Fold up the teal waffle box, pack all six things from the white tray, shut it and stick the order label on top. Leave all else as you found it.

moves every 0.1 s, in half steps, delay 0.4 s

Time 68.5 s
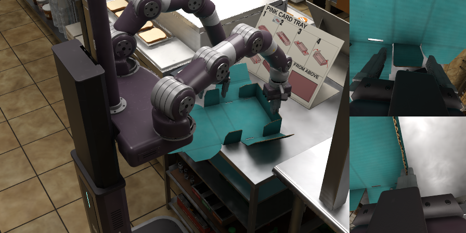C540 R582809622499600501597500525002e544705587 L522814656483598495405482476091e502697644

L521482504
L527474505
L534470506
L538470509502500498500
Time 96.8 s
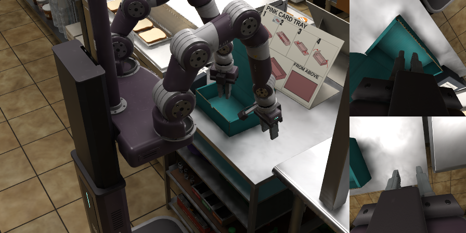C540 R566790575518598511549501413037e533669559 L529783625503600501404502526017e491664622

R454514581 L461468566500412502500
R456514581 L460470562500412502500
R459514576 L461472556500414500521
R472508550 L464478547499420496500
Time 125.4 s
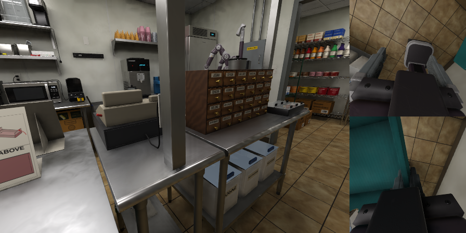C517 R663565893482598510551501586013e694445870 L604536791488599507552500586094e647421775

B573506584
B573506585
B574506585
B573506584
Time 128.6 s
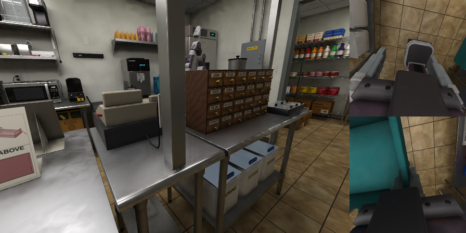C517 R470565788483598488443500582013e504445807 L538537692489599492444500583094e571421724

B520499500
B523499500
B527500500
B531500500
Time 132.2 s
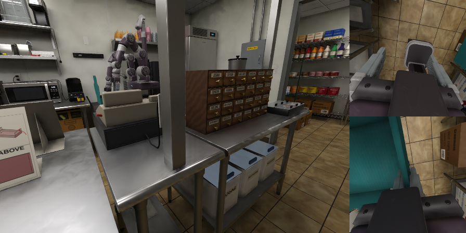C517 R298565678483598488444500583013e336445698 L365537581489599492444500583094e402421615

B568499499
B565499499
B563499500
B561498500
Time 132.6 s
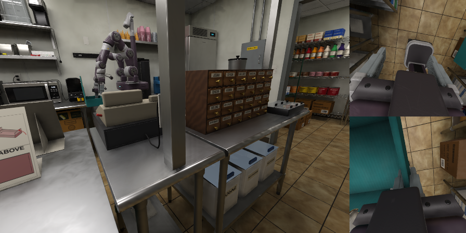C517 R269565660483598488444500583013e304445678 L337537563489599492444500583094e370421595

B559498500
B556499500
B553499500
B550499499
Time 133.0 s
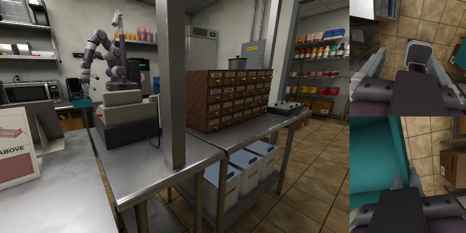C517 R249566647483598488444500583013e287445667 L317537550489599492444500583094e353421584

B547499499
B544499500
B541499500
B538499500
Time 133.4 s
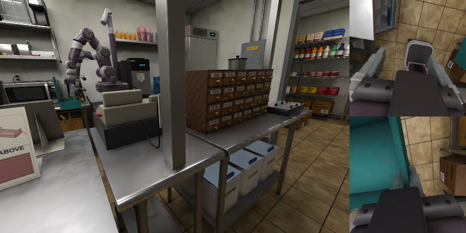C517 R227566633483598488444500583013e262445652 L294537536489599492445500583094e328421568

B534499500
B531499500
B527499500
B524499500
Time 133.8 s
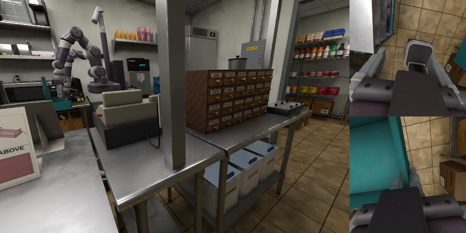C517 R214565625483598488444500583013e251445644 L281537528489599492445500583094e316421561

B520500500
B516500499
B512500499
B508499500
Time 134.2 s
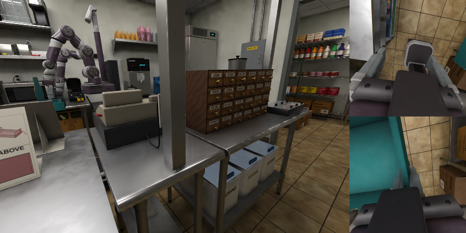C517 R203566618483598488444500583013e239445637 L270537521489599492445500583094e305421554

B504500500
B503500500
B508500501
B516499502
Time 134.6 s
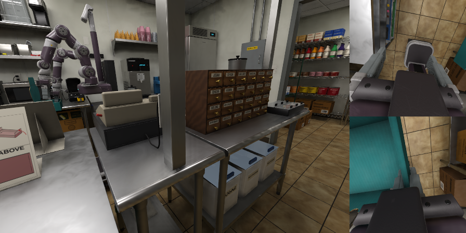C517 R198565614483598488444500583013e233445633 L265537518489599492445500583094e299421550

B526498503
B534497504
B542497505
B549496506
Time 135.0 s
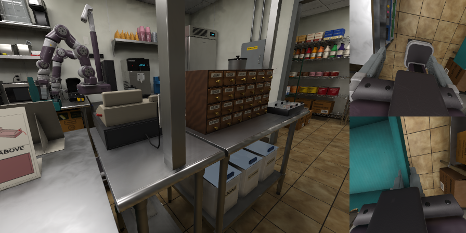C517 R197565613482598488444500583013e231445632 L264536517488599492445500583094e297421549

B555496507
B560496507
B564496508
B568495508
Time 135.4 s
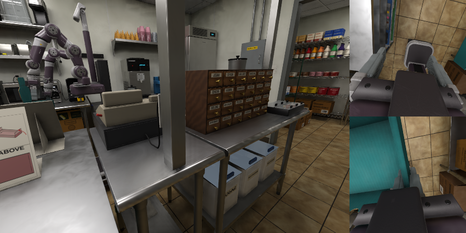C517 R180565603483598487443500582013e214445622 L249537507489599492443500582094e281421539

B570495508
B570495508
B569495508
B568495508
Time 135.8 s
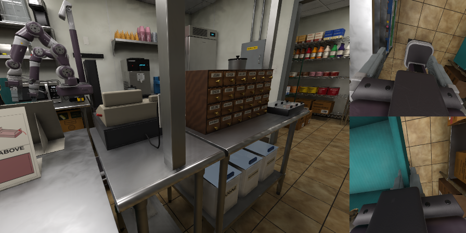C517 R158565586483598487441500581013e191445606 L228537492489599492441500581094e260421525

B565496508
B560496507
B555496507
B550496506
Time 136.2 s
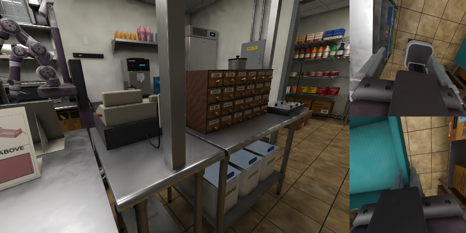C517 R135566570483598487439500580013e172445593 L208537478489599492440500580094e242421513

B543497505
B535497504
B526498503
B518499502
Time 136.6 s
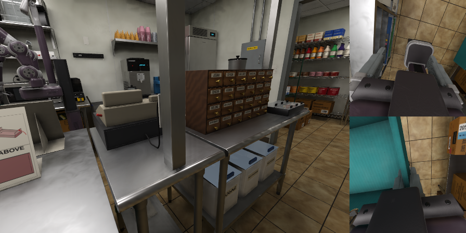C517 R113566553484598487438500578013e146445574 L188537462490599491438500578094e218421496

B509500501
hold
hold
hold
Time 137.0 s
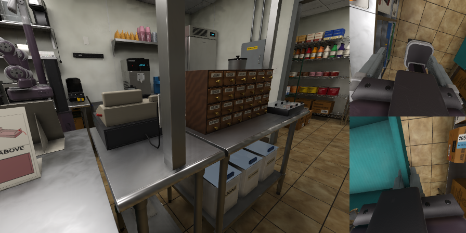C517 R104566545484598486437500578013e138445568 L179537455490599491437500578094e211421491

hold
hold
hold
hold
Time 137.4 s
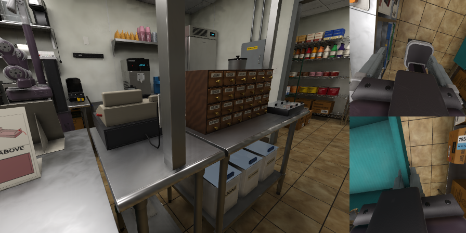C517 R103565545484598486437500578013e136445566 L179536455489599491437500578094e209421489

hold
R502498502 B501500500
B505499500
B512498501
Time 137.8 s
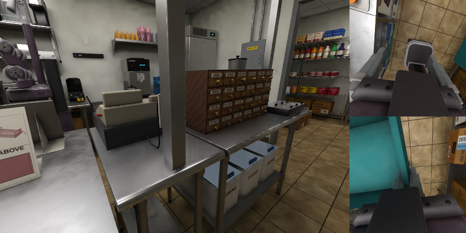C517 R103566544484598486437500578013e136445566 L178537454490599491437500578094e209421489

B520497502
B527496503
B535495504
B542494504
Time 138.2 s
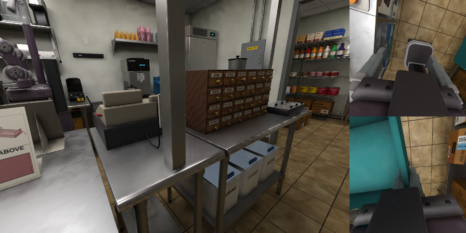C517 R102565544484598486437500578013e135445566 L178536454489599491437500578094e208421489

B548493505
B553492505
B558491506
B562491506
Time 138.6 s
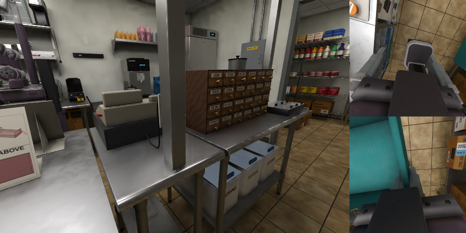C517 R091565537484598486436500577013e126445560 L168536447489599491436500577094e199421483

B566491507
B569490507
B571489507
B572489507
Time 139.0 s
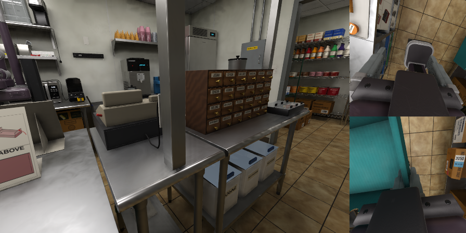C517 R072565523484598486435500576013e106445547 L150537435490599491435500576094e181421471

B572490507
B571490507
B570490507
B567490507
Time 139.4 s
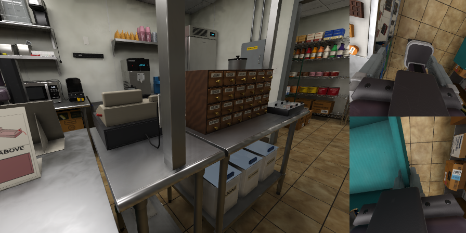C517 R044566502485598486433500574013e075445525 L123537416490599491433500575094e152421452

B564491506
B560491506
B555492505
B550492505
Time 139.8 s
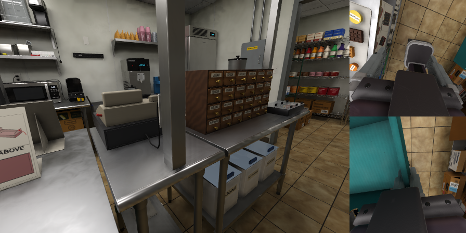C517 R019566483485598485432500573013e050445507 L101537398490599491432500573094e129421435

B544493504
B537495504
B530496503
B523497502
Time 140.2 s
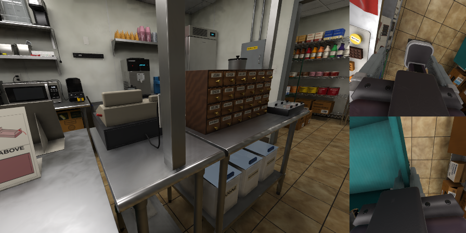C517 R000566468485598485430500572013e031445492 L083537384491599490431500572094e110421422

B516497501
hold
hold
hold
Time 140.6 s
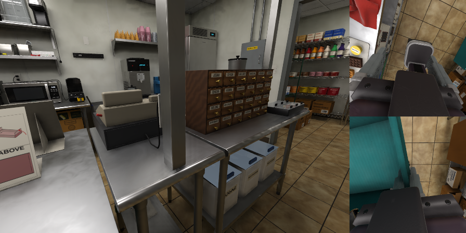C517 R000566459485598485430500571013e020445484 L073537376491599490430500572094e100421414

hold
hold
hold
hold
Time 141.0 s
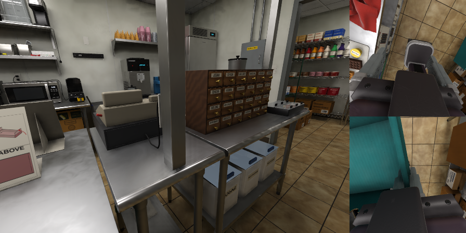C517 R000565458485598485430500571013e018445483 L072537376490599490430500572094e098421413

hold
hold
R502498502 B500500501
B502499505
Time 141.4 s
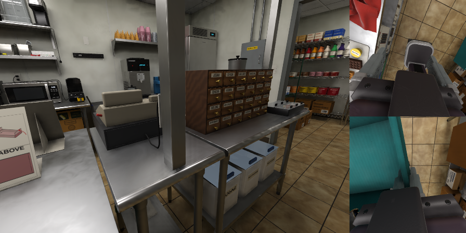C517 R000566458485598485430500571013e018445483 L071537375491599490430500572094e098421413

B504498512
B507497519
B509496527
B512495535
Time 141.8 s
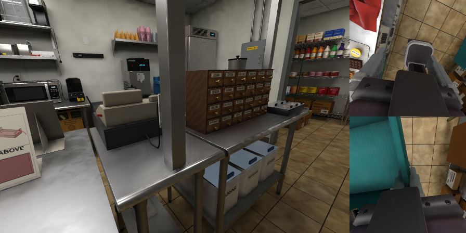C517 R000566458485598485430500571013e018445483 L072537375490599490430500571094e098421413

B514495542
B517494549
B519493555
B521492561
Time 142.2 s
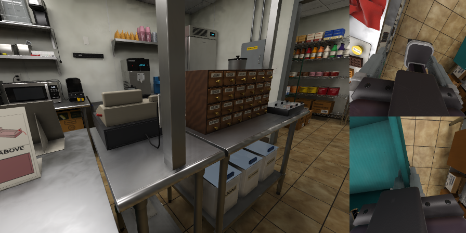C517 R000566448486598484424500565013e014445475 L076537373491599489425500566094e100421412

B523492566
B524491571
B526490575
B527490579
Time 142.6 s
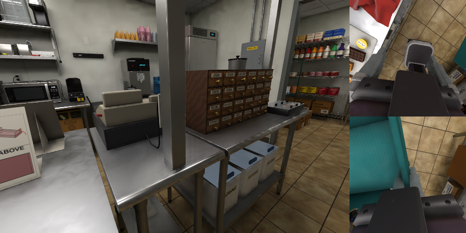C517 R000566428489598482415500553013e009445459 L086537368493599488415500553094e103421410

B528490581
B529490584
B530490585
B530490586
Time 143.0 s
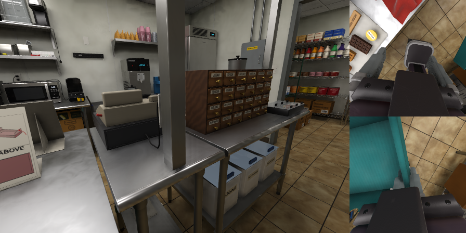C517 R000566401493598480406500533013e005445436 L101537364496599487406500533094e108421409

B530489586
B530489586
B529490585
B528490582
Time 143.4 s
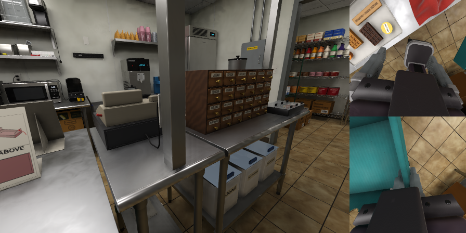C517 R001566372499598479400500508013e008445410 L118537363499599486400500509094e114421409

B527490579
B527491576
B525491573
B523491568
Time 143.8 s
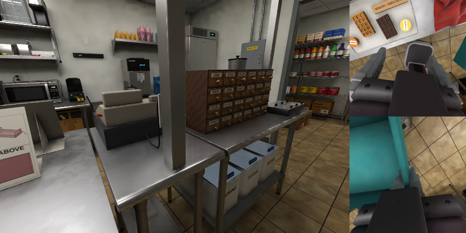C517 R019566346504598479401500484013e017445385 L135537367503599487401500484094e120421411

B521492562
B520493557
B518494551
B515494544
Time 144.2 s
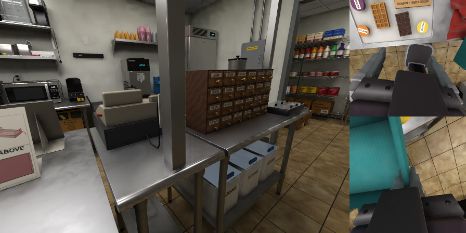C517 R040566328508598481407500463013e029445366 L148537374505599487407500463094e124421413

B512495537
B510496530
B508497522
B505498514
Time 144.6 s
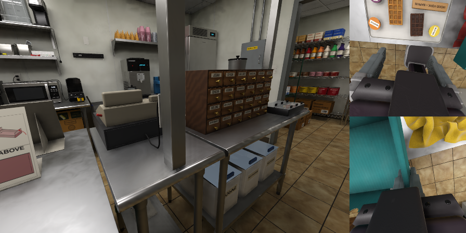C517 R057566319511598482414500449013e040445354 L157537380507599488414500450094e127421415

B502499507
hold
hold
hold
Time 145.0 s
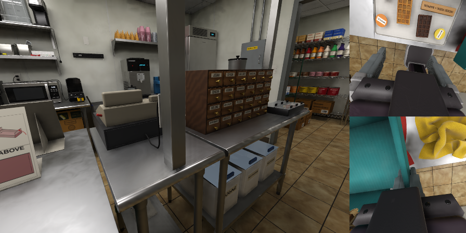C517 R064566315512598483417500444013e045445350 L160537383508599489417500444094e128421416

hold
hold
hold
hold
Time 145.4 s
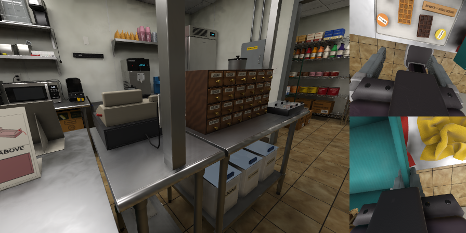C517 R065566315512598483418500443013e046445350 L161537384508599489418500443094e128421416

R481498490 L497520472502528498491
R465500478 L493544442504558496482
R458500469 L491554426505572493500
R458500469500502500500 L493554424505572493491
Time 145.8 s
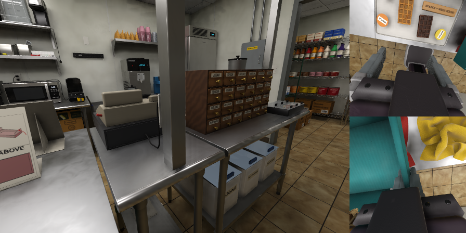C517 R065566315512598483418500443013e046445350 L161537384508599489418500443094e129421416

R456500471 L493554426505572493500
R459500475 L494554428503572494491
R474498485 L492552428504572496500
L492552428504572496491
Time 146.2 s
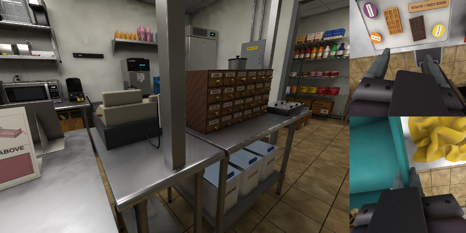C517 R057566309513598483418501443013e040447349 L160547370506599490401505486067e134430403

L494552428503572494500
L496554428501572494491
R500498502 L493554426501572494500
L494550432504566496500
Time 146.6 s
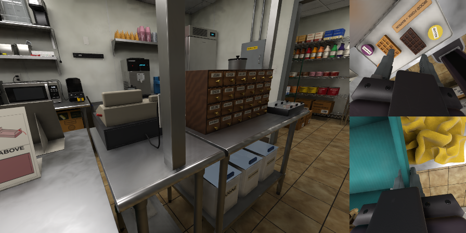C517 R051566305512598483418501443013e037448347 L159557357505600491405507532049e137438392

R500498502502500498500 L495530458502542496500
L498510484
hold
L500496502498500500500
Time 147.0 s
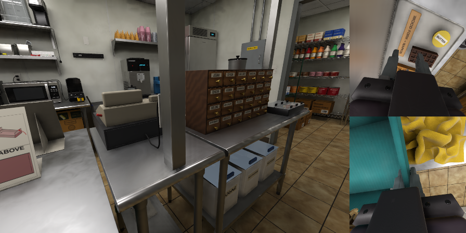C517 R051566305512598483418500443013e037448347 L158570340504600493438508578040e138455378

hold
hold
hold
hold
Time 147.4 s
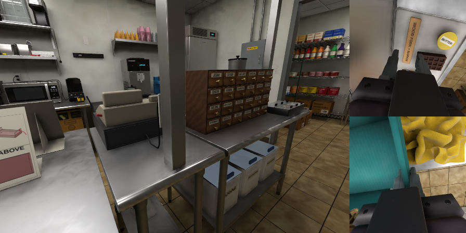C517 R051566306513598483418501443013e037448347 L157572338504600492444509582040e137456376

L500498504
R502496504 L502498504
hold
hold
hold
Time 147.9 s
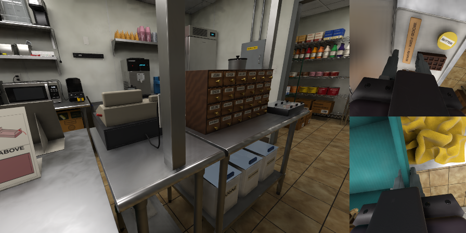C517 R051566305513598484418501443013e037448347 L158572337504600492444509582040e137456377

L496534500
L492566499500502500500
L492572499
L494558499
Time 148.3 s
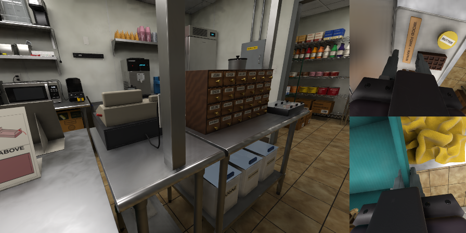C517 R052566306513598484418501443013e037448347 L158572338504600492444509582040e138456377

L496544500
L496532502
L498524502
L498522502
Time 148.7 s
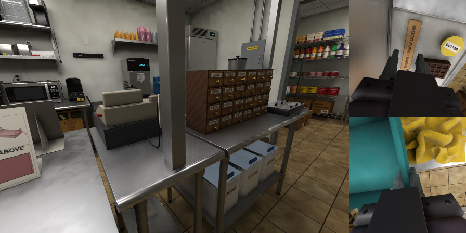C517 R052566306513598484418501443013e037448347 L157584337504600493445508583040e139467372

L500514500
hold
L500498502
L500496502498500500497
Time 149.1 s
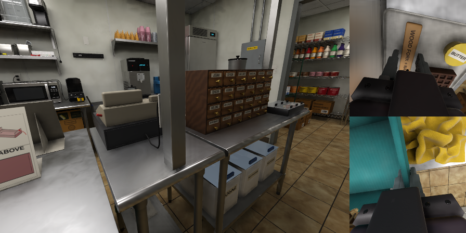C517 R052566306513598484418501443013e037448347 L156591337504600493445508583040e139473371

hold
R500498502 L500498502500500500497
hold
L498500502500500500497
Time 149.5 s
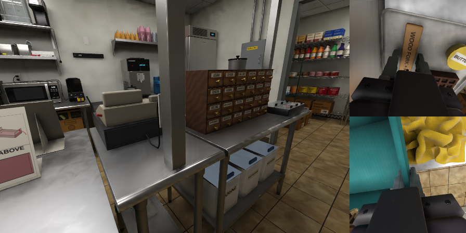C517 R052566306513598484418501443013e037448347 L156592337504600492445509583038e139473371

hold
L498498502500500500497
L500498502
hold
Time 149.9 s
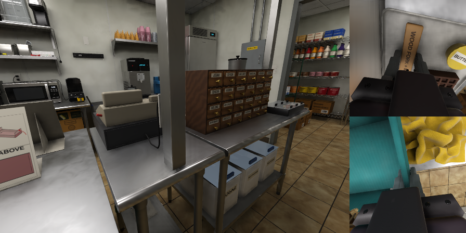C517 R052566306513598484418501443013e037448347 L156592337504600492445509583031e139473371

hold
L494464515
L487432528
L481414542
L474414551
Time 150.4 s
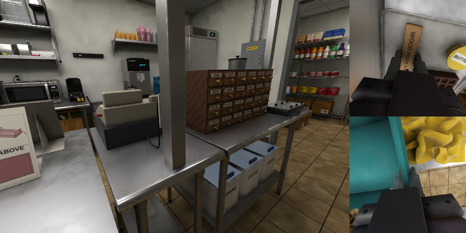C517 R052566306513598484418501443013e037448347 L156593337504600492445509583030e139473371

L462414551
L447416542
L424420523
L404422503
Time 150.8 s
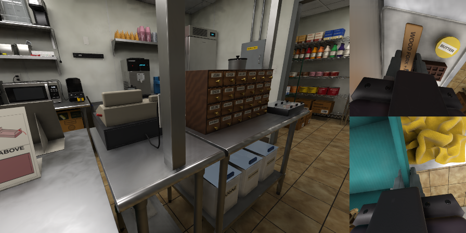C517 R052566306513598484418501443013e037448347 L153579343504600491445509583030e136457377

L392424492
L388430489
L389448481502500504500
L390468470504500504500
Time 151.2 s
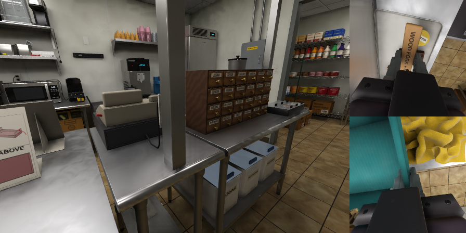C517 R052566306513598484418501443013e037448347 L143564349504600491445510583030e128444383

L391488460507500505500
L390498454507500505500
L390502450505498505500
L390502450505500505500
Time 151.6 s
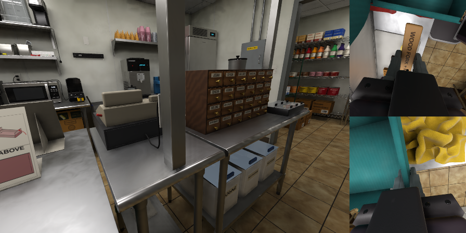C517 R052566306513598484418501443013e037448347 L120550346505600492445509583030e113434388

L390502452505500505500
L396504458505500505500
L434502473
L475500491
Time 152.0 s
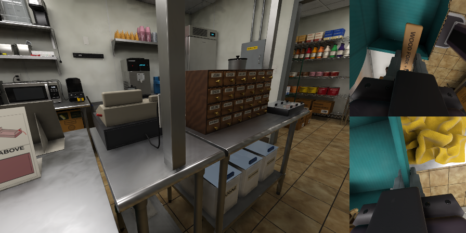C517 R052566305513598484418501443013e037448347 L095549335503600497444504583030e098440381

hold
hold
hold
hold
